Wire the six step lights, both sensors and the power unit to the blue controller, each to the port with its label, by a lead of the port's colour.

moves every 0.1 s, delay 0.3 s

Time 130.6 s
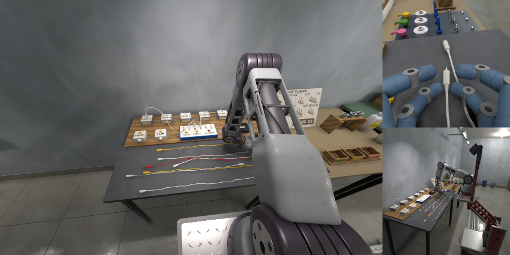C545 R609666367587550496496500400022t518481631i518519630m482513646r482487647e555542351 E494545

hold
hold
hold
hold
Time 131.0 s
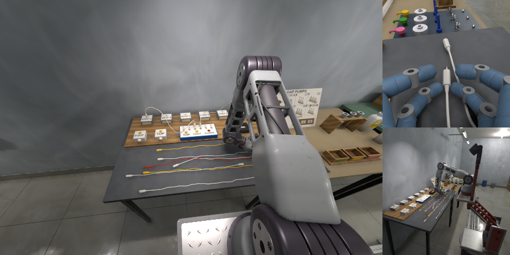C545 R610667367587550496496500400022t518481631i518519630m482513646r482487647e555543351 E494545

hold
hold
hold
Rm500495500r500505500
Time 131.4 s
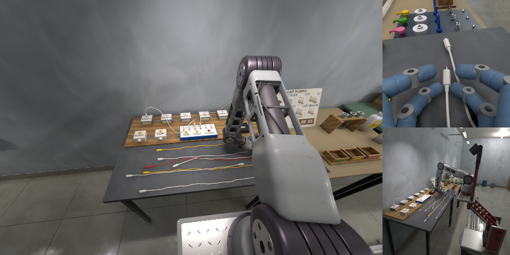C545 R610667367587550496496500400022t518481631i518519630m482513646r482487647e555543351 E494545

hold
hold
Rm500497500r500503500
Rm500495500r500505499
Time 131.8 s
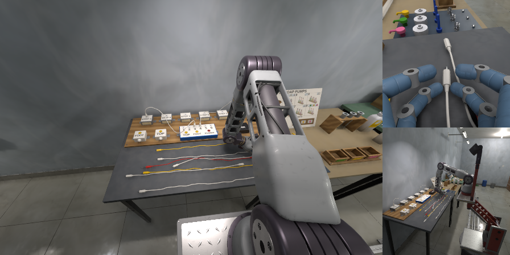C545 R610667367587550496496500400022t518481631i518519630m482511646r482489647e555543351 E494545

Rm500494499r500506498
Rm500492498r500508497
Rm500491497r500509496
Rm500491496r500510496
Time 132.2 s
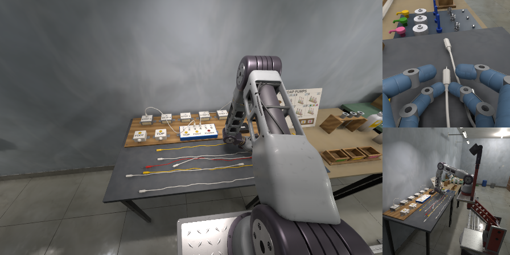C545 R610667367587550496496500400022t518481631i518519630m482510648r482490647e555543351 E494545

Rm500490495r500511495
hold
hold
Rm500488493r500513493
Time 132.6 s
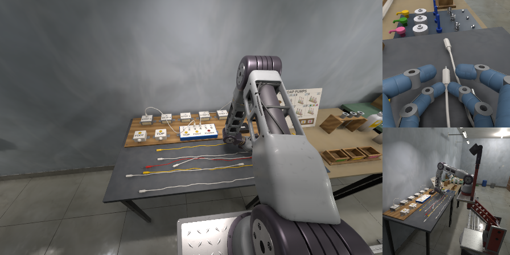C545 R610667367587550496496500400022t518481631i518519630m482508647r482491647e555543351 E494545

hold
Rr500513493
hold
Rr500512494
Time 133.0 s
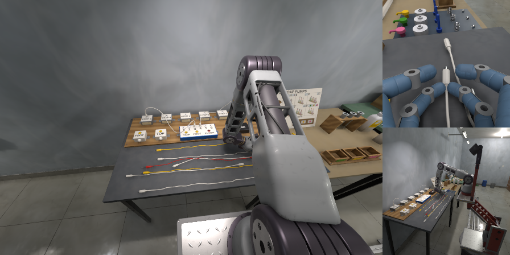C545 R610667367587550496496500400022t518481631i518519630m482509647r482491646e555543351 E494545

hold
hold
hold
hold
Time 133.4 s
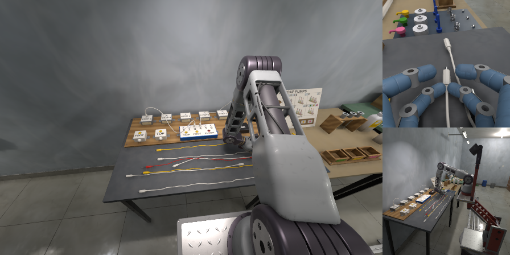C545 R610667367587550496496500400022t518481631i518519630m482509646r482492646e555543351 E494545

R500494500
R500487500
R500479500
R500475500
R500477500
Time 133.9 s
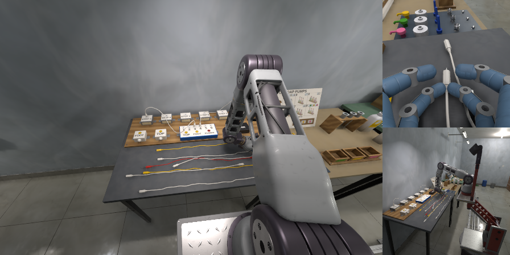C545 R610664367587550496496500400022t518481631i518519630m482509646r482492646e555540350 E494545

R500484500
R501492500
hold
R500500500
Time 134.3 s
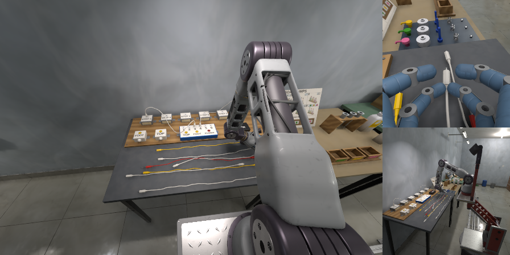C545 R610655367587550497496500400022t518481631i518519630m482509646r482492646e555532347 E494545

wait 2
R497499503503499503500
R493499507507498507500
R489498511509498511500
R486497513510497513500
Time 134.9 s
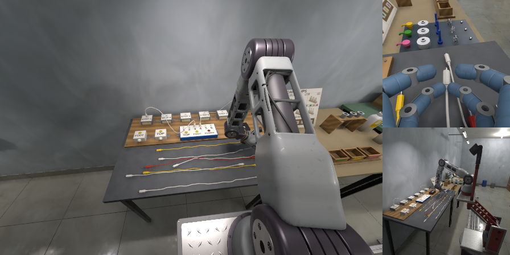C545 R610654367587550497496500400022t518481631i518519630m482509646r482492646e555530346 E494545

R483496513511497514500
R481497513511497515500
R479497513510498516500
R477496513509498516500
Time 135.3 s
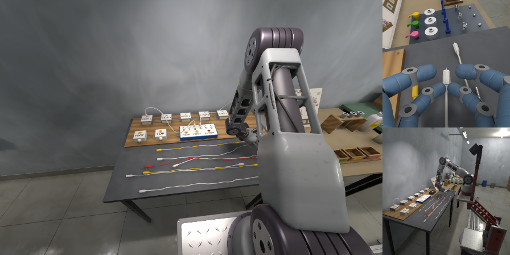C545 R604653372577563508499514401022t518481631i518519630m482509646r482492646e555521342 E494545

R475495513508498516500
R474495512508498517500
R473494513507498517500
R472494514506498517500
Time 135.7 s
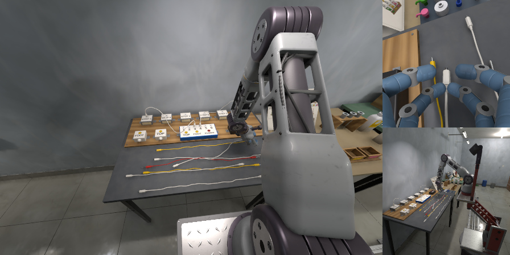C545 R594652378560577520497528404022t518481631i518519630m482509646r482492646e555513336 E494545

R470493514506498518500
R469493514505498518500
R468492516504498518500
R468492517503498518500
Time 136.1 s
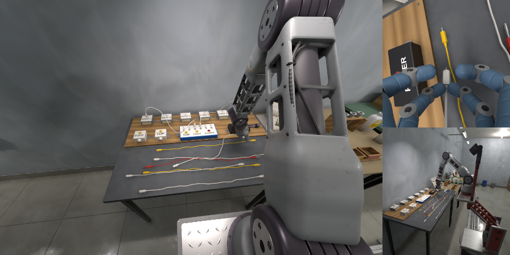C545 R581650384539587530492536407022t518481631i518519630m482509646r482492646e555506331 E494545

R468490518502497518500
R468489519501497518500
R468489521500497518500
R469489522498497518500
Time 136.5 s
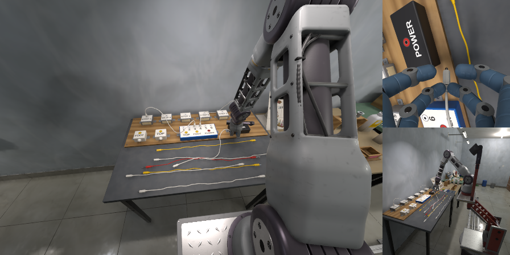C545 R566647391514592536484537409022t518481631i518519630m482509646r482492646e555503329 E494545

R471489525497496517500
R472489528496496517500
R473488529494496517500
R476487526492495516500
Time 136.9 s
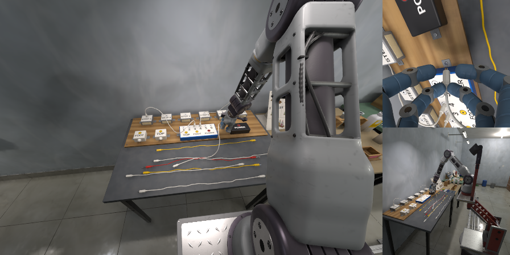C545 R552642400487593534479531407022t518481631i518519630m482509646r482492646e556504329 E494545

R480489521490495514500
R484495516488496511500
R486510511490496507500
R488525507493497504500
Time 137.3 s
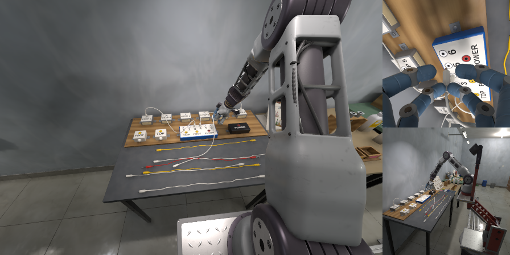C545 R540637411464590523480516403022t518481631i518519630m482509646r482492646e557511335 E494545

R490529503496499503500
R493524501
R496514500
hold
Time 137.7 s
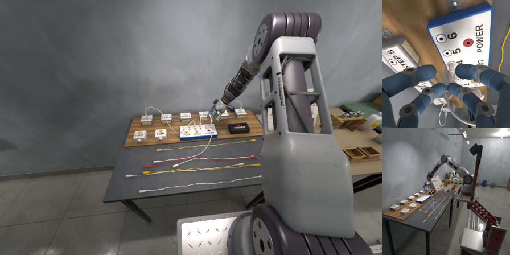C545 R534643414455589508484501401022t518481631i518519630m482509646r482492646e557522342 E494545

hold
hold
hold
R501504500499500498500
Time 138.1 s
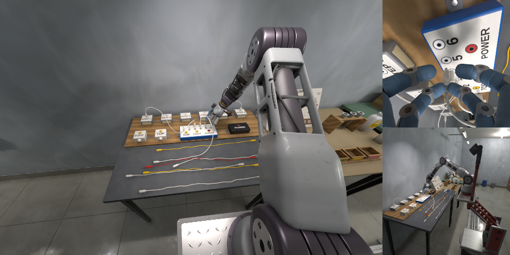C545 R532648415454588508484500401022t518481631i518519630m482509646r482492646e557525344 E494545

R501508500499500496500
R500509500499500497500
R500507500
R500505501
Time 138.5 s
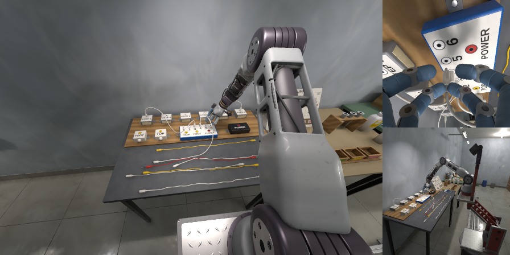C545 R532649415456589507484500401022t518481631i518519630m482509646r482492646e556526344 E494545

R500504500
R500505500
R500507500
R500509500
